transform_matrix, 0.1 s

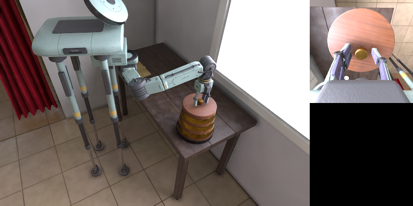R 635 -306 252, 0 0 -100, -91 -41 0, 58. Base. Camera 293 -1200 1103, 7 72 -69, 100 -8 1
matrix: 0.415 -0.910 0.001 0.635 -0.910 -0.415 0.000 -0.306 0.001 0.000 -1.000 0.252; gripper: 0.058
base: 0.000 0.000 0.000

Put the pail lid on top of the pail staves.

matrix: 0.414 -0.910 0.001 0.634 -0.910 -0.414 0.000 -0.306 0.000 -0.001 -1.000 0.252; gripper: 0.061
